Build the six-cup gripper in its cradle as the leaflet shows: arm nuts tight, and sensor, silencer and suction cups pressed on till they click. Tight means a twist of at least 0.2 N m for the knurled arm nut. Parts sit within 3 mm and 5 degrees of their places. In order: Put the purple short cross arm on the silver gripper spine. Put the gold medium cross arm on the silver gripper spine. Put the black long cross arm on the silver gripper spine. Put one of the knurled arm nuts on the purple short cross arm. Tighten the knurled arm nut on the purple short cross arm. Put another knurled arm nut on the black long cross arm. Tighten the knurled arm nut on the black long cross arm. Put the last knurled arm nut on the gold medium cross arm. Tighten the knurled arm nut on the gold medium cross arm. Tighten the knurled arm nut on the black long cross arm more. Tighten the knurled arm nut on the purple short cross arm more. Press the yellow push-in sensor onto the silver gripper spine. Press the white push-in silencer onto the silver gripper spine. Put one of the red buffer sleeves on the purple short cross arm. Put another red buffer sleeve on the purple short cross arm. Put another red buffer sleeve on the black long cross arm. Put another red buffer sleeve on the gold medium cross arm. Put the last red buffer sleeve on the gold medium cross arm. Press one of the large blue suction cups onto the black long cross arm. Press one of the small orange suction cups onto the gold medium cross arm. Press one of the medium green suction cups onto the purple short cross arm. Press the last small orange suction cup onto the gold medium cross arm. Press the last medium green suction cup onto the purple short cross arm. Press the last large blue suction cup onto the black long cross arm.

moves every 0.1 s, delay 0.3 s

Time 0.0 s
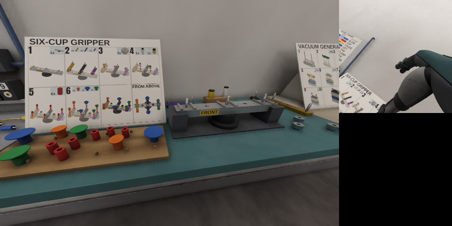C526 R499458283441554560471416546096t515488623i521606624m504606625e560538218 E530526

hold
R500499500
R500496500e500496500
R500492500e501491499
R500487500e501487499
R500484500e501483499
R500480500e500480500
R500476500e497478503
R500473500e493477508
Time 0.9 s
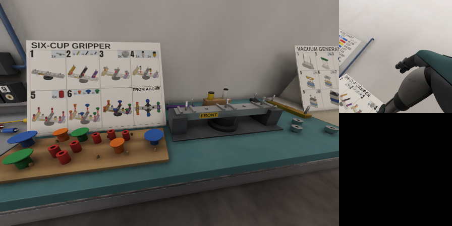C526 R499458283441554560471416546096t515488623i521606624m504606625e560537218 E530526

R500475500e495478506
R500478500e499479501
R500479500e499479501
R500480500e501480499
R500480500e501480499
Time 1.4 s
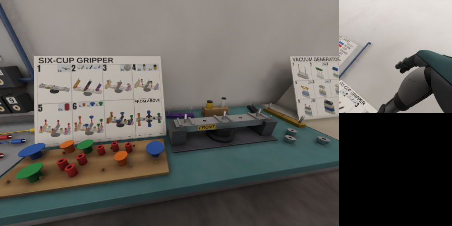C526 R499457283441554560471416546096t515488623i521606624m504606625e558537221 E530526

R501480500e501480498
R500479500e500479500
R500479500e501479499
R500479500e501479499
R500478500e499479501
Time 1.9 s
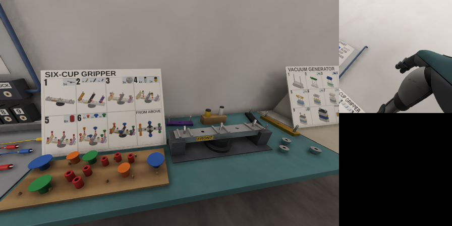C526 R499457283441554560471416547096t515488623i521606624m504606625e558537221 E530526

R500479500e500479501
R500480500e501480498
R501479499e500479499
R500479500e501479499
R500479501e501479499
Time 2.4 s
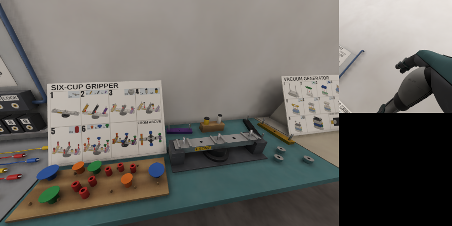C526 R499457283441554560471417547096t515488623i521606624m504606625e558537221 E530526

R500479500e500479500
R500479500e499479501
R500479500e499479501
R500479500e500479500
R500480500e502480498
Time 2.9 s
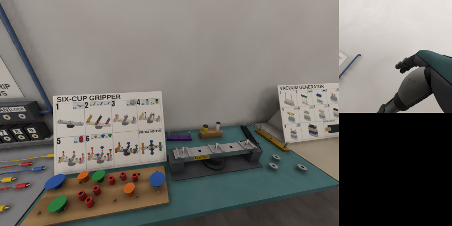C526 R499457283441554560471416546096t515488623i521606624m504606625e558537221 E530526

R500480500e502479498
R501479500e500479500
R500479500e499479501
R500479500e500480500
R500480500e502480498
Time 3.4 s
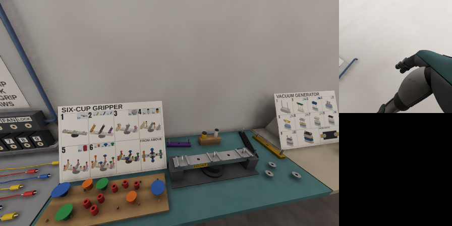C526 R499457283441554560471416546096t515488623i521606624m504606625e558537220 E530526

R500482500e505480495
R500486500e508482491
R501490499e505488494
R501495499e501495499
R500498500e499499501
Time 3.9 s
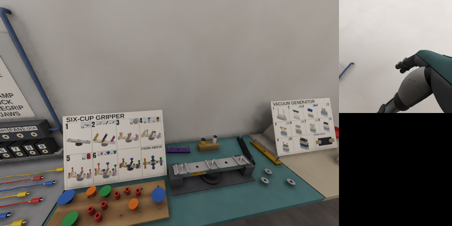C526 R498458283441554560471416546096t515488623i521606624m504606625e560537218 E530526

hold
hold
hold
hold
R500498500
R500494500e500494501
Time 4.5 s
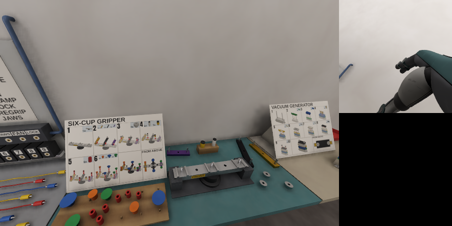C526 R499458283441554560471416546096t515488623i521606624m504606625e560538218 E530526

R500490501e501489499
R500486500e501486499
R500483500e500483499
R500479500e499480501
R500475500e496478505
R500474500e493477508
